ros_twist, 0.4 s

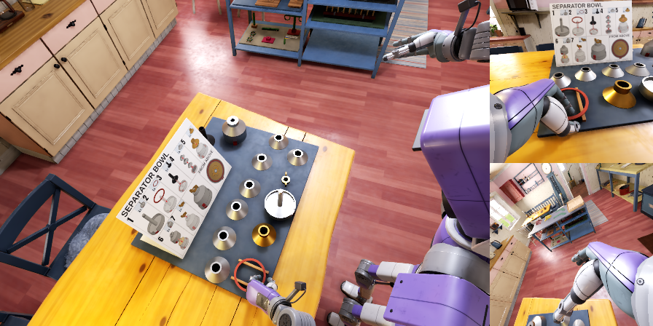R 357 -334 1405, 84 14 -52, -3 -95 -30, 96, tips 15 -12 123, 21 106 124, 4 106 125, -13 107 122. L 403 260 958, 16 -47 -87, -94 -33 0, 9, tips 15 -29 124, 15 -63 125, 6 -44 75, -10 -40 66. Base. Camera 302 387 1874, 36 -42 -84, -83 -55 -8

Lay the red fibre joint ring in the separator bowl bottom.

right_twist: {linear: {x: 0.000, y: 0.000, z: 0.000}, angular: {x: 0.00, y: 0.00, z: 0.00}}
right_gripper: {position: 0.096}
right_thumb: {thumb_x: 0.000, thumb_y: 0.000, thumb_z: 0.000}
right_index: {index_x: 0.000, index_y: 0.000, index_z: 0.000}
right_middle: {middle_x: 0.000, middle_y: 0.000, middle_z: 0.000}
right_ring: {ring_x: 0.000, ring_y: 0.000, ring_z: 0.000}
left_twist: {linear: {x: 0.000, y: 0.000, z: 0.000}, angular: {x: 0.00, y: 0.00, z: 0.00}}
left_gripper: {position: 0.001}
left_thumb: {thumb_x: 0.000, thumb_y: -0.016, thumb_z: 0.001}
left_index: {index_x: 0.002, index_y: 0.014, index_z: -0.001}
left_middle: {middle_x: 0.000, middle_y: 0.000, middle_z: 0.000}
left_ring: {ring_x: 0.000, ring_y: 0.000, ring_z: 0.000}
cmd_vel: {linear: {x: 0.000, y: 0.000}, angular: {z: 0.000}}
